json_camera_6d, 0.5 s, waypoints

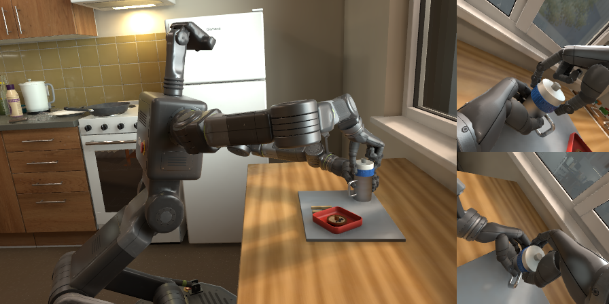R 413 48 1075, 7 96 26, 91 -17 37, 52, tips 13 12 124, 24 79 125, 5 79 125, -10 42 56, -22 42 51. L 418 97 1086, 1 55 -84, -100 7 3, 44, tips 15 -15 124, 19 -74 125, 4 -75 125, -12 -75 121, -28 -70 110. Base. Camera 474, -7 -96 -27
{"right": {"position": [0.413, 0.048, 1.075], "rotation": [-0.402, -0.217, 0.890, 0.913, -0.167, 0.372], "gripper": 0.052, "thumb": [0.013, 0.012, 0.124], "index": [0.024, 0.079, 0.125], "middle": [0.005, 0.079, 0.125], "ring": [-0.010, 0.042, 0.056], "little": [-0.022, 0.042, 0.051]}, "left": {"position": [0.418, 0.097, 1.086], "rotation": [-0.077, -0.834, -0.547, -0.997, 0.071, 0.031], "gripper": 0.044, "thumb": [0.015, -0.015, 0.124], "index": [0.019, -0.074, 0.125], "middle": [0.004, -0.075, 0.125], "ring": [-0.012, -0.075, 0.121], "little": [-0.028, -0.070, 0.110]}, "base": [0.000, 0.000, 0.000]}

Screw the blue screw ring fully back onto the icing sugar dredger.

{"right": {"position": [0.414, 0.050, 1.074], "rotation": [0.572, -0.258, 0.779, 0.817, 0.099, -0.568], "gripper": 0.037, "thumb": [0.016, 0.045, 0.117], "index": [0.022, 0.062, 0.123], "middle": [0.005, 0.062, 0.120], "ring": [-0.010, 0.042, 0.056], "little": [-0.021, 0.042, 0.051]}, "left": {"position": [0.418, 0.101, 1.088], "rotation": [-0.066, -0.832, -0.550, -0.998, 0.061, 0.027], "gripper": 0.029, "thumb": [0.019, -0.063, 0.107], "index": [0.020, -0.045, 0.115], "middle": [0.005, -0.059, 0.120], "ring": [-0.011, -0.067, 0.119], "little": [-0.027, -0.070, 0.110]}, "base": [0.000, 0.000, 0.000]}
